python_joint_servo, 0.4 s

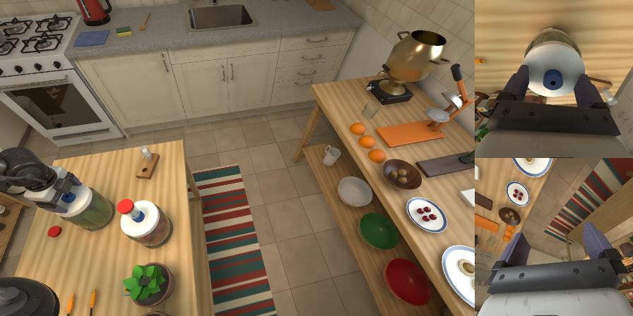R joints 93 55 -76 71 88 -103 107, 598 -459 428, 4 4 -100, -100 0 -4, 94. L joints 28 117 -83 117 -93 36 125, 151 622 184, -4 6 -100, 87 50 0, 80. Torso joints 478. Base. Camera 220 38 776, 47 30 -83, 54 -84 0
right.servo_j([1.619, 0.953, -1.332, 1.238, 1.533, -1.796, 1.861])
right.gripper.move(0.094)
left.servo_j([0.485, 2.049, -1.455, 2.047, -1.616, 0.626, 2.175])
left.gripper.move(0.080)
torso.move(0.478)
base.move(0.000, 0.000, 0.000)

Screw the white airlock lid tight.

right.servo_j([1.620, 0.954, -1.333, 1.238, 1.532, -1.797, 1.860])
left.servo_j([0.478, 2.029, -1.468, 2.044, -1.648, 0.610, 2.200])
